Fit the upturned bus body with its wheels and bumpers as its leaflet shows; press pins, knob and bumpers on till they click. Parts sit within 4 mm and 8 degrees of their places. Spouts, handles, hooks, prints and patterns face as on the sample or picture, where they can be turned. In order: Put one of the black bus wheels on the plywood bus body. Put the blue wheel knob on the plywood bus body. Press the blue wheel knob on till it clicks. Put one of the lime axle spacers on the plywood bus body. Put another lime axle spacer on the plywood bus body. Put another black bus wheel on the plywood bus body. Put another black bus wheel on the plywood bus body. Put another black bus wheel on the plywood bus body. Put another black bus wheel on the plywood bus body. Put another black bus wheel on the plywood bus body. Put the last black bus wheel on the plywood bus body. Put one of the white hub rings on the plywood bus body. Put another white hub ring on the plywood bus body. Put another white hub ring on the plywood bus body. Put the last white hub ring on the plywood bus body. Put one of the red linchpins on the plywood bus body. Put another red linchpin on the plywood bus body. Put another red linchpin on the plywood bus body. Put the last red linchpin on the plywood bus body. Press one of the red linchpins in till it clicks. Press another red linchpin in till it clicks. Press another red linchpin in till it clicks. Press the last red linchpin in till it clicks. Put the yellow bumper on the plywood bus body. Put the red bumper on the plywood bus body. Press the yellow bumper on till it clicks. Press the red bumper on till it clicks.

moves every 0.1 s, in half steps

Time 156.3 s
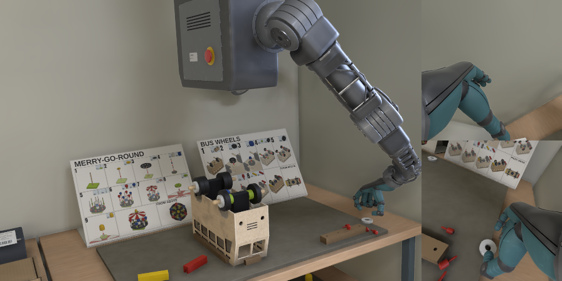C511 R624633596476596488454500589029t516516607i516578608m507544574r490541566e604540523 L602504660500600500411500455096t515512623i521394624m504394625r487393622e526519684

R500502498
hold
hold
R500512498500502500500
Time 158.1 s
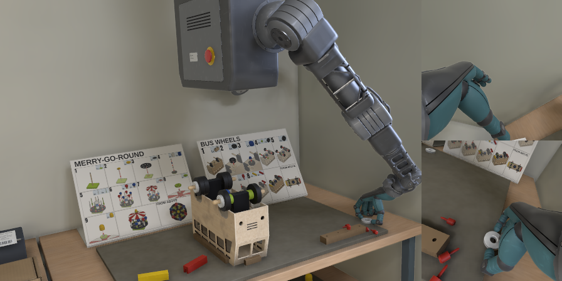C511 R624641596476596488455500589022t517521606i517573607m507544573r490541565e601540533 L602504660500600500411500455096t515512623i521394624m504394625r487393622e526519684

Rt500506499i501494499m500500497r500500497
Rt500503500i500497500m500500497r500500497
Rt500501500i500498500m500500497
R500500500t500501500i500499500r500500498
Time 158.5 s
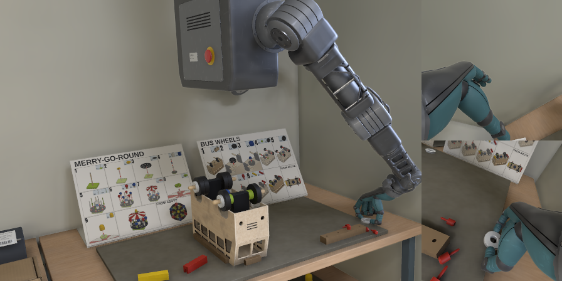C511 R624641596476596488455500589019t517523606i517571607m507544569r490541561e601540533 L602504660500600500411500455096t515512623i521394624m504394625r487393622e526519684

Rm500499500r500501500
Rt500499500i500500499m500500502r500500501
Rt499497501i500502500r500500502
Rt498495501i499504500
Ri499505500
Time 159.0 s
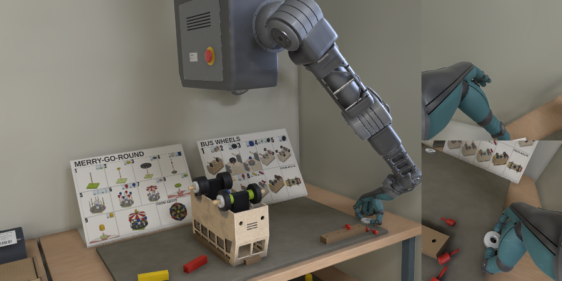C511 R624641596476596488455500589022t516522606i517573607m507544570r490541562e601540533 L602504660500600500411500455096t515512623i521394624m504394625r487393622e526519684

hold
Rt499497500i500502500
hold
Rt498497500
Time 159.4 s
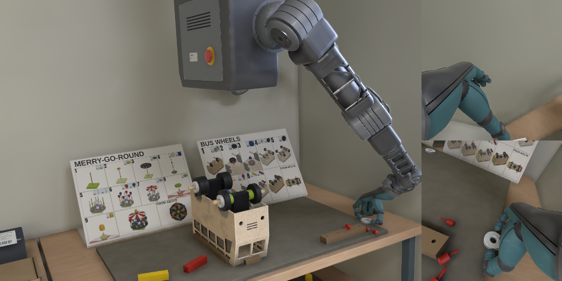C511 R624641596476596488455500589026t515519606i516577607m507544570r490541563e601540533 L602504660500600500411500455096t515512623i521394624m504394625r487393622e526519684

Rt500497500
hold
Rt501497500
hold
Rt501497500
Rt500497500
R500490498
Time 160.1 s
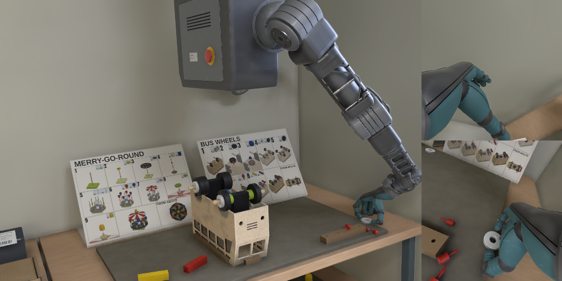C511 R624641596476596488455500589027t516518606i516577607m507544570r490541563e601540533 L602504660500600500411500455096t515512623i521394624m504394625r487393622e526519684

R500476500
R502466500t500499500m500500501r500500501
R501462502t500501500i500501500m500500503r500500502
R500474500t500501500i500501501r500499503
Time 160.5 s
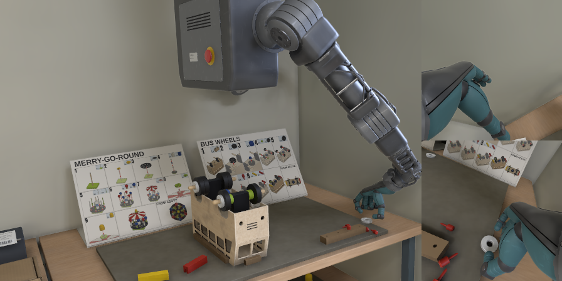C511 R624635596476596488455500589029t516516607i516577607m507544571r490541564e603540524 L602504660500600500411500455096t515512623i521394624m504394625r487393622e526519684

R499488498t501500500m500500503
Rt500499500
hold
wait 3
R501500502
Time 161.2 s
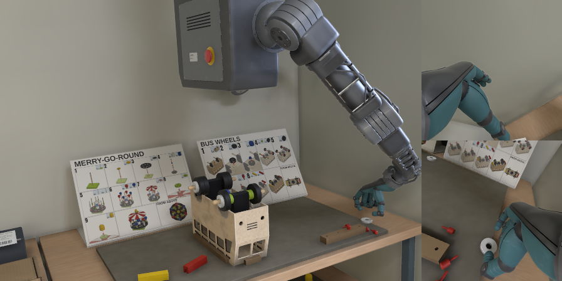C511 R624633596476596488455500589030t516516607i516578608m507544574r490540566e603540522 L602504660500600500411500455096t515512623i521394624m504394625r487393622e526519684

hold
R501500502
hold
hold
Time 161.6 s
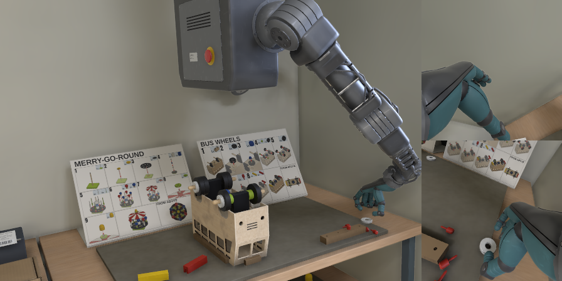C511 R624633596476596488455500589030t516516607i516578608m507544574r490540566e603540523 L602504660500600500411500455096t515512623i521394624m504394625r487393622e526519684

R500512500
R498524501
R498532501
R498530501
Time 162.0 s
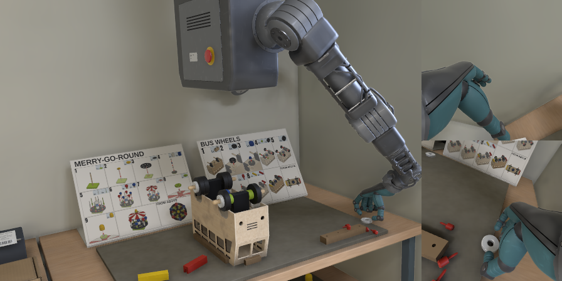C511 R624638597476596488455500589030t516516607i516578608m507544574r490540566e602540528 L602504660500600500411500455096t515512623i521394624m504394625r487393622e526519684

R500524500
R500514500
R500506500
hold
hold
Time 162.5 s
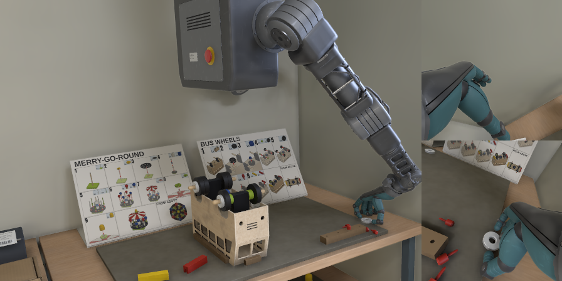C511 R624641597476596488455500589030t516516607i516578608m507544574r490540566e601539533 L602504660500600500411500455096t515512623i521394624m504394625r487393622e526519684

Rt501512500i501488500
Rt500502500i500498500
Rt500505499i500496499m500500498r500501498
R498502501t500505498i501496498m500500497r500500497
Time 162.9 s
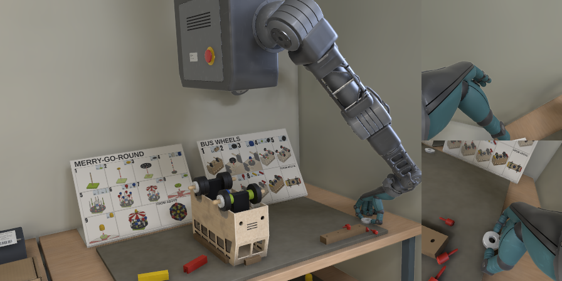C511 R624641597476596488455500589023t517521607i517573608m507544574r490540565e601539533 L602504660500600500411500455096t515512623i521394624m504394625r487393622e526519684

Rt500507498m500500497r500500497
Ri501494498m500500497r500500497
Rt500502500i500498500m500500497r500500497
Rt501500500i499500500m500500497
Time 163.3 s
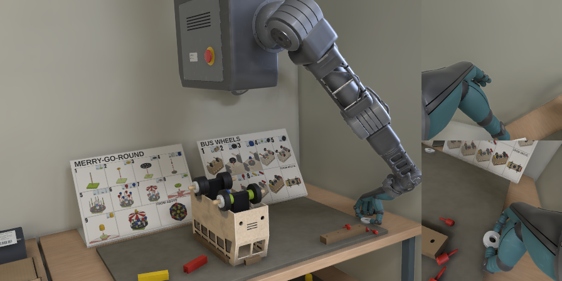C511 R624641597476596488455500589018t516524606i517570607m507544570r490540561e601539534 L602504660500600500411500455096t515512623i521394624m504394625r487393622e526519684

Rm500500497r500501497
Rt501503500i501497500m500500497
hold
Rr500501500
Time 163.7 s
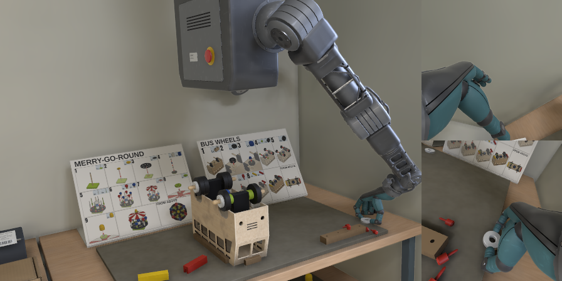C511 R624641597476596488455500589019t517523606i517570608m507544566r490541559e601539534 L602504660500600500411500455096t515512623i521394624m504394625r487393622e526519684

Ri500497499
hold
hold
hold
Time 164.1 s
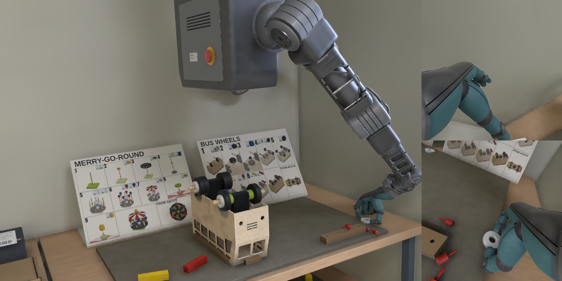C511 R624641597476596488455500589019t517523606i517570607m507544566r490542559e601539534 L602504660500600500411500455096t515512623i521394624m504394625r487393622e526519684

hold
hold
R499502498
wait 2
R498480500t500504499i501496499r500500499
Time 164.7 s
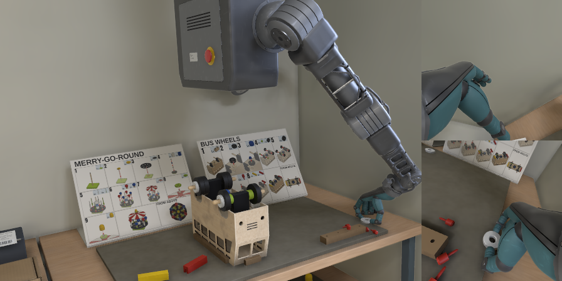C511 R624641597476596488455500589019t517523606i517570607m507544566r490542559e601539534 L603504660500600500411500455096t515512623i521394624m504394625r487393622e526519684

R494456499t500506499i501494498m500501498r500501498
R476436488492504508500t500503499i501497499
R452430479483506518500i500497499m500500499e519500416
R434436475479508526500t500504499i500496499e513496431
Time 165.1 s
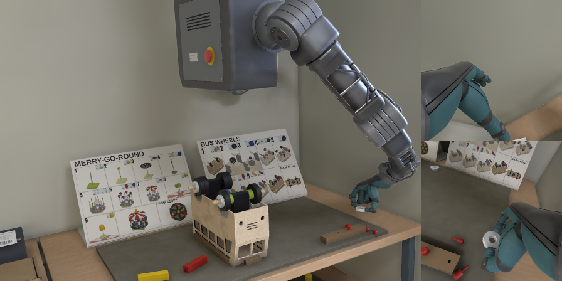C511 R617628594469593481457504590019t517524606i517570607m507545564r490543557e604541517 L602504660500600500411500455096t515512623i521394624m504394625r487393622e526519684

R429448470477508527500t500505499
R431460470476510529500t501506498i501494498m500500499
R435466473476510529500t501507498r500500499
R439468474476510529500i501493498
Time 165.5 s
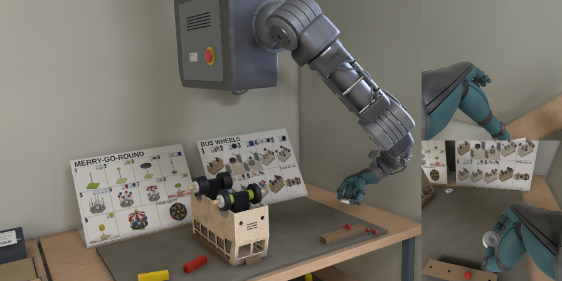C511 R602619587450581469462511592018t517524606i517570607m507544564r490543557e604541508 L602504660500600500411500455096t515512623i521394624m504394625r487393622e526519684

R439472474474508529500m500501499
R440474475474508529500
R442476475477510527500t500506498i501494498
R442478475477510527500t500504499i500496499e495504480
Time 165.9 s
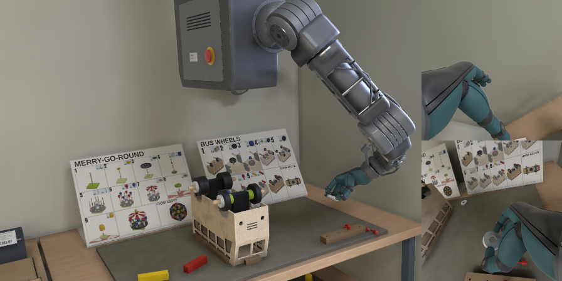C511 R589613581434564461465521591019t517524606i517570608m507545563r490543556e602542504 L602504660500600500411500455096t515512623i521394624m504394625r487393622e526519684

R442478475477510527500t500503499i500497499
R444478476474508529500m500499501r500500501
R443480473474508529500m500499502r500499502
R440482475477510527500
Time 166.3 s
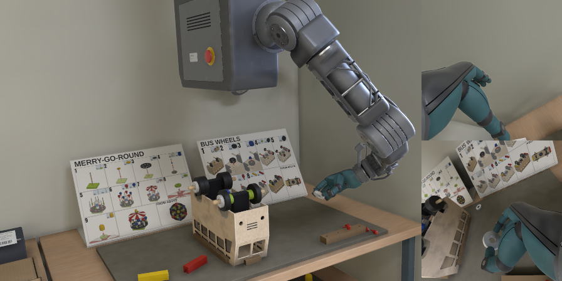C511 R577608576421542456466530589019t517524606i517570608m507544564r490542557e601544500 L602504660500600500411500455096t515512623i521394624m504394625r487393622e526519684

R440482475477510527500
R441480471477510527500
R439480472474508529500
R437480472476508529500
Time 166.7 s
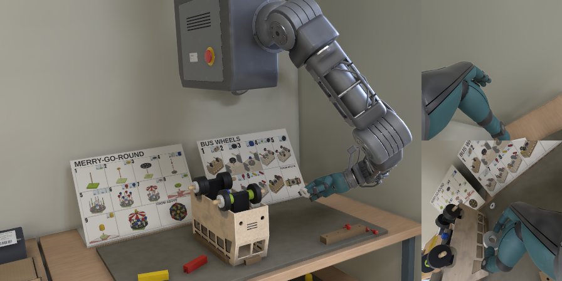C511 R564603570412518456465539585018t517524606i517570608m507544565r490542558e596545494 L602504660500600500411500455096t515512623i521394624m504394625r487393622e526519684

R433482471477510527500
R430480466477510527500e477502461
R427480463475510527500
R421480463475508527500
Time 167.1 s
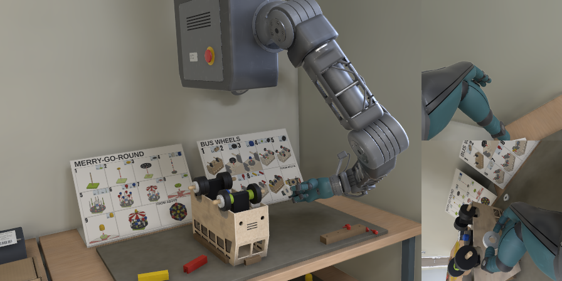C511 R550598564408494461463546581018t517524606i517570608m507544565r490542558e591546487 L603504660500600500411500455096t515512623i521394624m504394625r487393622e526519684

R413480459477508527500
R424486464482508522500
R447496474488506515500
R472500487494502507500
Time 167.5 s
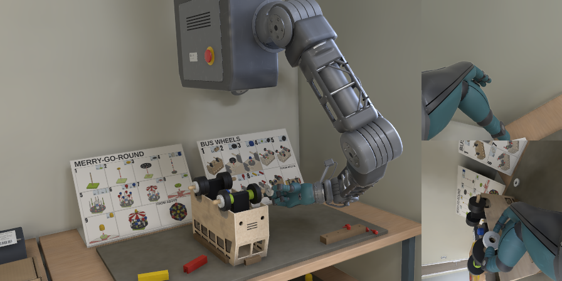C511 R536595557409476467459550577018t517524606i517570608m507544565r490542558e584547479 L602504660500600500411500455096t515512623i521394624m504394625r487393622e526519684

hold
hold
hold
hold
hold
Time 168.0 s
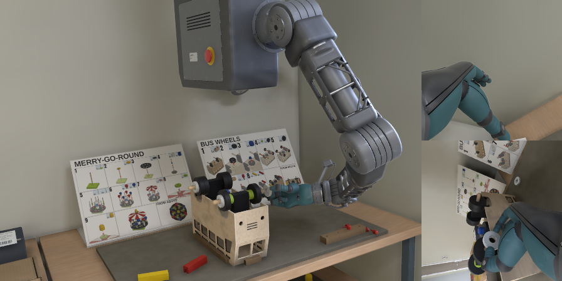C511 R535594557409476467459550576018t517524606i517570608m507544565r490542558e584547478 L602504660500600500411500455096t515512623i521394624m504394625r487393622e526519684

R498500500497500505500
R495500497496500509500
R489500493496500507500
R484500492
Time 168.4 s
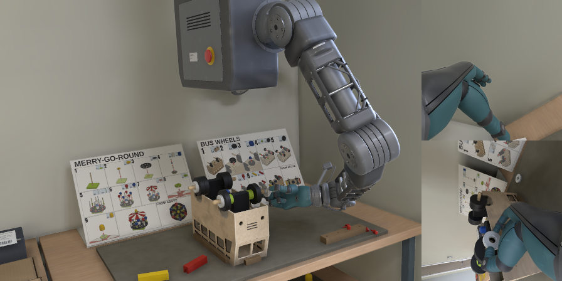C511 R534594556410472468457550575018t517524606i517570608m507544565r490542558e583547479 L602504660500600500411500455096t515512623i521394624m504394625r487393622e526519684

R474500487
R467502483
R471502484
R480500489
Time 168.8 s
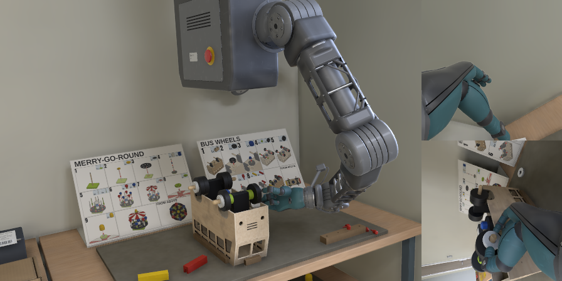C511 R529594553410472468457550575018t517524606i517570608m507544565r490542558e581547476 L602504660500600500411500455096t515512623i521394624m504394625r487393622e526519684

R491500496
R494500499
R498500500
hold
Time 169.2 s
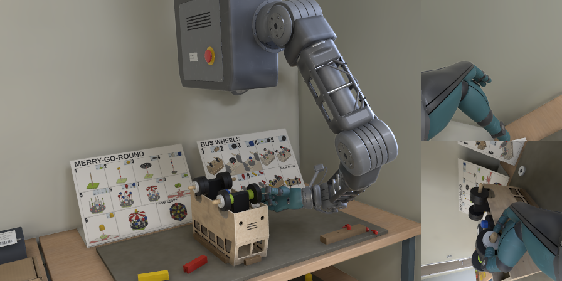C511 R528594553410472467457550575018t517524606i517570608m507544565r490542558e580547475 L602504660500600500411500455096t515512623i521394624m504394625r487393622e526519684

hold
Rt500502500i500497499m500500501
Rt500501500i500499500
Rt500499500i500501500m500500499
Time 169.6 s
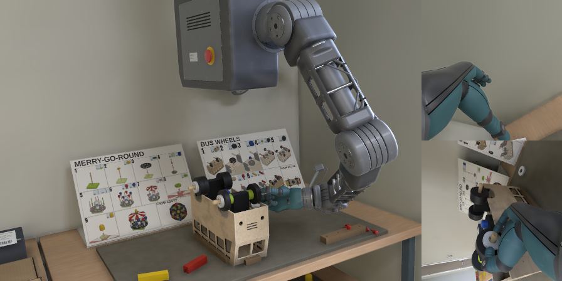C511 R528594553410472467457550575019t517523607i517570608m507544566r490542558e580547475 L602504660500600500411500455096t515512623i521394624m504394625r487393622e526519684

Rt500497500i500503500m500500499
Rt499495500i499505500
Rt497494500i499506499m500499504r500499504
Rt499496500i499504500m500500506r500499505
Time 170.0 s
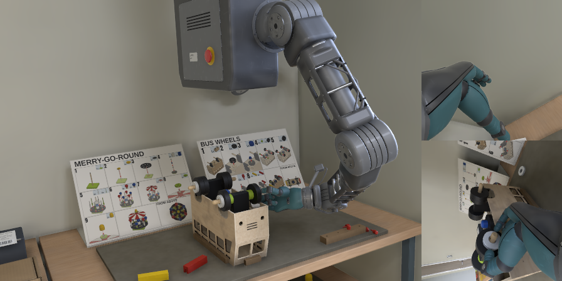C511 R528594553410472467457550575027t515518607i516576607m507544566r490541560e580547475 L602504660500600500411500455096t515512623i521394624m504394625r487393622e526519684

Rm500500506r500499506
Rt501500500m500500506r500499504
Rr500499503
Rr500500502
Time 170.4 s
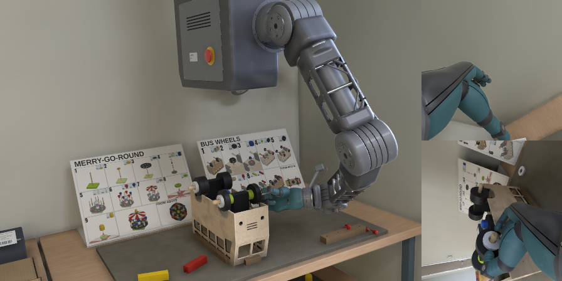C511 R528594553410472467457550575028t516517607i516577608m507543573r490540565e580547475 L602504660500600500411500455096t515512623i521394624m504394625r487393622e526519684

hold
hold
R523502516t500499500i500501500
R543504534502500499500e521506532
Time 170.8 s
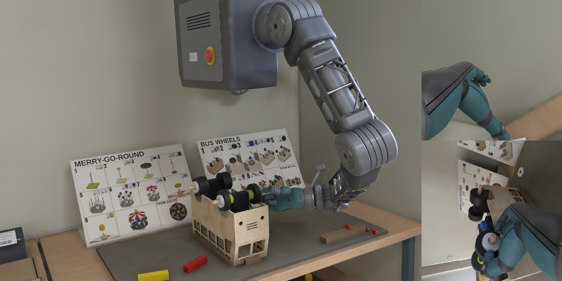C511 R530595555410472468457550575029t516517607i516577608m507544574r490540566e581547476 L602504660500600500411499455096t515512623i521394624m504394625r487393622e526519684

R543512556511494490500
R522522568521488483500
R499526570528486478500
R488526563531486477500
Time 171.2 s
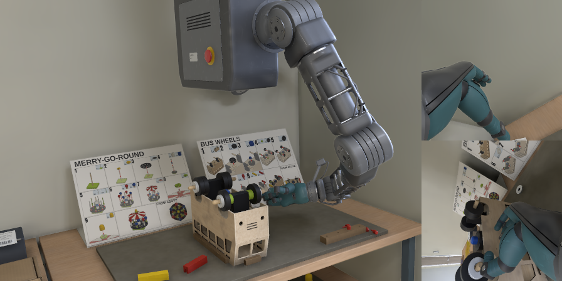C511 R534600567410488458457543579029t516516607i516578608m507544574r490540566e584551489 L602504660500600500411500454096t515512623i521394624m504394625r487393622e526519684

R484524554531484477500
R483522551531484477500
R479520548529486474500
R480518546529486474500
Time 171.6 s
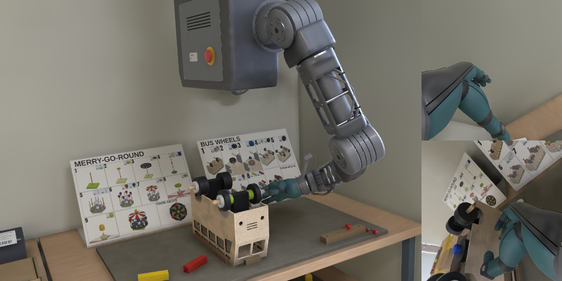C511 R530605577415513448455534583030t516516607i516578608m507544574r490540566e584553501 L602504660500600500411500455096t515512623i521394624m504394625r487393622e526519684

R478518544531486477500
R479518542531486477500
R479518540529486476500
R478518538529484476500
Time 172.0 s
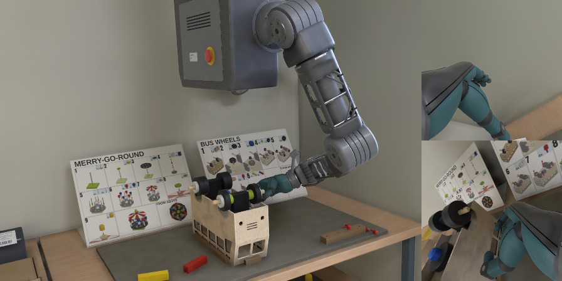C511 R526610586425538445450524584030t516516607i516578608m507544574r490540566e583554509 L602504660500600500411500455096t515512623i521394624m504394625r487393622e526519684

R478518540531484477500
R478518540531486477500
R478518538531486477500e500498533
R476520537531486477500
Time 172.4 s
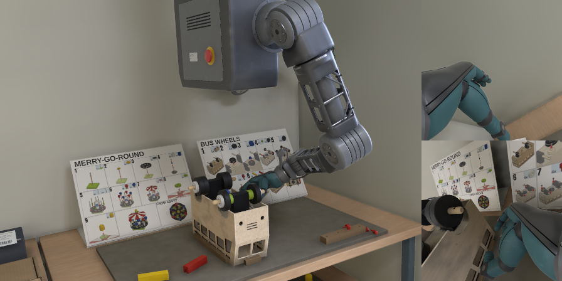C511 R522615594439560448444514582030t516516607i516578608m507544574r490540566e582554516 L602504660500600500411500455096t515512623i521394624m504394625r487393622e526519684

R478522538529486476500
R476522539529486476500
R476522539531486477500
R476524539531484477500
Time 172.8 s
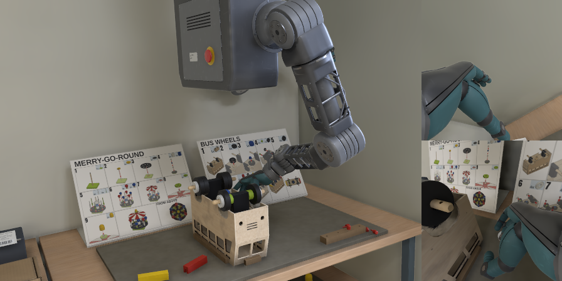C511 R518620602455579458438507578030t516516607i516578608m507544574r490540566e580554523 L602504660500600500411500455096t515512623i521394624m504394625r487393622e526519684

R473528541531484477500
R473530543531486477500
R473536543531486477500
R473542541529486476500
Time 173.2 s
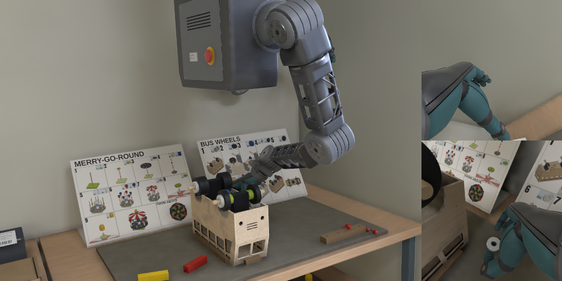C511 R513627611474592472430501572030t516516607i516578608m507544574r490540566e576554529 L602504660500600500411500455096t515512623i521394624m504394625r487393622e526519684

R477540533523488481500
R484532521516492487500
R496518507
R500506502
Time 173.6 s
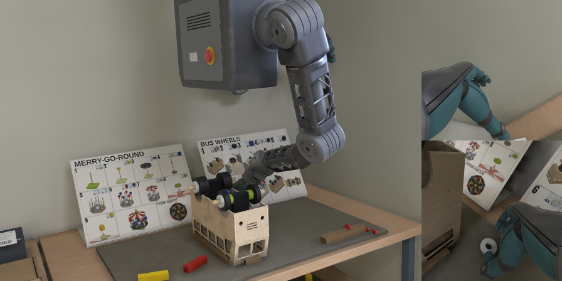C511 R511633616482596480427500568030t516516607i516578608m507544574r490540566e571554534 L602504660500600500411500455096t515512623i521394624m504394625r487393622e526519684

hold
R500500500
R500502500502500500500
R500512500
R500524498
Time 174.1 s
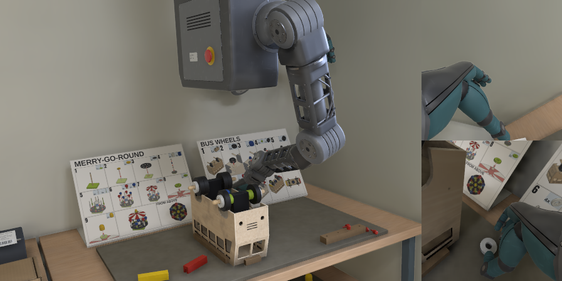C511 R511634616482596481427500568030t516516607i516578608m507544574r490540566e571554534 L602504660500600500411500455096t515512623i521394624m504394625r487393622e526519684

R498530500
R498530500
R498522500
R500514500
